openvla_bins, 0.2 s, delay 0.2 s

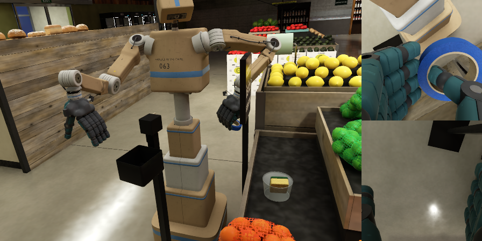R -444 69 1208, 8 93 37, 94 5 -34, 156, tips 0 -96 181, 43 93 184, 14 93 184, -14 93 184, -43 93 184. L 285 13 1594, -24 85 48, 82 -9 57, 9, tips 0 22 179, 43 -12 184, 14 -13 184, -14 -12 184, -43 -12 184. Camera 706, -8 -93 -36

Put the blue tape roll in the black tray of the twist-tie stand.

128 129 128 128 128 128 255 128 128 128 128 128 128 128 128 128 128 128 128 128 128 128 98 143 110 108 121 140 0 128 128 128 128 128 128 128 128 128 128 128 128 128 128 128
